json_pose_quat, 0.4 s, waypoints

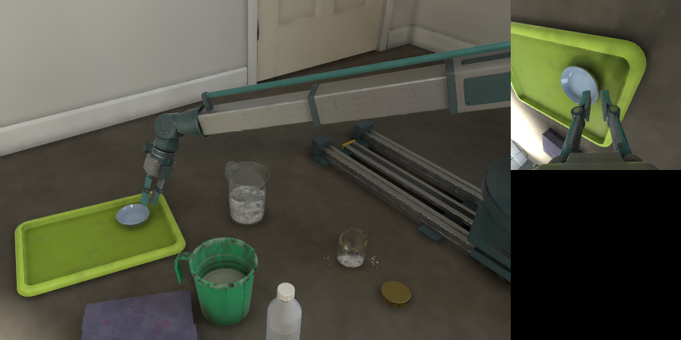R 1071 -72 50, 28 30 -91, -66 -63 -41, 17. Base. Camera 618 929 869, 12 -82 -56, -99 -15 1
{"arm": {"position": [1.071, -0.072, 0.050], "rotation": [0.199, -0.899, 0.382, -0.073], "gripper": 0.017}, "base": [0.000, 0.000, 0.000]}

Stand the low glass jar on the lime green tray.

{"arm": {"position": [1.058, -0.075, 0.156], "rotation": [0.183, -0.913, 0.359, -0.067], "gripper": 0.073}}
